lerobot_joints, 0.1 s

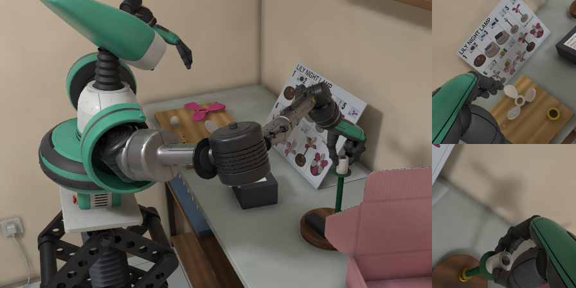R joints 129 57 -117 104 77 -61 53, 576 -237 1020, -1 1 -100, 100 -4 -1, 19, tips 14 29 124, 23 61 125, 6 64 125, -10 43 56, -22 42 51. L joints 2 68 63 140 103 -109 23, 282 320 1138, -1 -1 -100, -96 29 0, 96, tips 15 12 123, 21 -106 124, 4 -106 125, -13 -107 122, -28 -104 102. Torso joints 232. Base. Camera -59 -1135 1649, 28 84 -47, 94 -33 -4
{"right_j1.pos": 129.0, "right_j2.pos": 56.5, "right_j3.pos": -117.1, "right_j4.pos": 103.9, "right_j5.pos": 77.5, "right_j6.pos": -61.0, "right_j7.pos": 53.5, "right_grip.pos": 19, "right_thumb_x.pos": 13.7, "right_thumb_y.pos": 28.9, "right_thumb_z.pos": 124.2, "right_index_x.pos": 23.4, "right_index_y.pos": 60.9, "right_index_z.pos": 125.1, "right_middle_x.pos": 6.2, "right_middle_y.pos": 64.2, "right_middle_z.pos": 124.6, "right_ring_x.pos": -10.2, "right_ring_y.pos": 42.6, "right_ring_z.pos": 56.0, "right_little_x.pos": -21.9, "right_little_y.pos": 41.6, "right_little_z.pos": 50.7, "left_j1.pos": 1.9, "left_j2.pos": 68.2, "left_j3.pos": 63.3, "left_j4.pos": 139.6, "left_j5.pos": 103.4, "left_j6.pos": -109.1, "left_j7.pos": 22.9, "left_grip.pos": 100, "left_thumb_x.pos": 15.1, "left_thumb_y.pos": 12.0, "left_thumb_z.pos": 123.1, "left_index_x.pos": 21.1, "left_index_y.pos": -105.7, "left_index_z.pos": 124.2, "left_middle_x.pos": 4.0, "left_middle_y.pos": -106.2, "left_middle_z.pos": 125.3, "left_ring_x.pos": -12.5, "left_ring_y.pos": -106.9, "left_ring_z.pos": 121.5, "left_little_x.pos": -28.1, "left_little_y.pos": -104.4, "left_little_z.pos": 102.2, "t1.pos": 232.3, "forward.pos": 0.0, "left.pos": 0.0, "turn_left.pos": 0.0}

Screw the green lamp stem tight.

{"right_j1.pos": 129.5, "right_j2.pos": 46.6, "right_j3.pos": -119.4, "right_j4.pos": 101.0, "right_j5.pos": 72.5, "right_j6.pos": -76.8, "right_j7.pos": 86.5, "right_grip.pos": 4, "right_thumb_x.pos": 16.4, "right_thumb_y.pos": 45.6, "right_thumb_z.pos": 119.6, "right_index_x.pos": 22.4, "right_index_y.pos": 54.7, "right_index_z.pos": 123.3, "right_middle_x.pos": 5.9, "right_middle_y.pos": 56.8, "right_middle_z.pos": 121.9, "right_ring_x.pos": -10.4, "right_ring_y.pos": 42.8, "right_ring_z.pos": 55.9, "right_little_x.pos": -21.5, "right_little_y.pos": 41.7, "right_little_z.pos": 50.6, "left_j1.pos": 1.7, "left_j2.pos": 68.1, "left_j3.pos": 63.0, "left_j4.pos": 139.5, "left_j5.pos": 103.0, "left_j6.pos": -108.8, "left_j7.pos": 22.8, "left_grip.pos": 100, "left_thumb_x.pos": 15.1, "left_thumb_y.pos": 12.0, "left_thumb_z.pos": 123.1, "left_index_x.pos": 21.1, "left_index_y.pos": -105.7, "left_index_z.pos": 124.2, "left_middle_x.pos": 4.0, "left_middle_y.pos": -106.2, "left_middle_z.pos": 125.3, "left_ring_x.pos": -12.5, "left_ring_y.pos": -106.9, "left_ring_z.pos": 121.5, "left_little_x.pos": -28.1, "left_little_y.pos": -104.4, "left_little_z.pos": 102.2, "t1.pos": 232.9, "forward.pos": 0.0, "left.pos": 0.0, "turn_left.pos": 0.0}
